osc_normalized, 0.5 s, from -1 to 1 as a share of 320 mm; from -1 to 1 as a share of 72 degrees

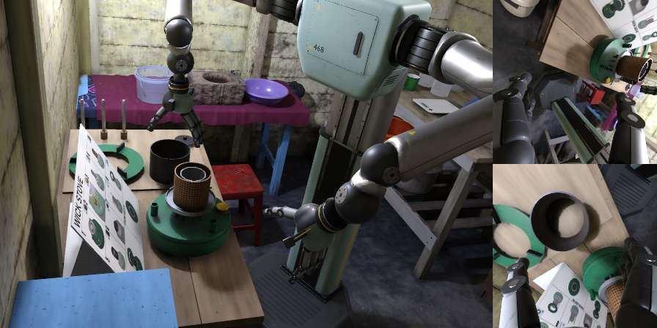R 415 -313 186, 1 1 -100, -50 87 0, 126, tips 0 -82 141, 23 81 143, 0 81 143, -23 81 143. L 543 248 224, -4 -55 -84, -7 -83 55, 126, tips 0 76 145, 23 -74 146, 0 -74 147, -23 -74 146. Base. Camera 1170 642 846, -65 -56 -52, -71 69 14

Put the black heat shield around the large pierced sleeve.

[-0.055, -0.125, -0.091, 0.000, 0.000, 0.000, -1.00, 0.000, 0.000, 0.000, 0.000, 0.000, 0.000, 0.000, 0.000, 0.000, 0.000, 0.000, 0.000, 0.000, -0.001, 0.000, 0.000, 0.000, 0.000, -1.00, 0.000, 0.000, 0.000, 0.000, 0.000, 0.000, 0.000, 0.000, 0.000, 0.000, 0.000, 0.000, 0.000, 0.000, 0.000]
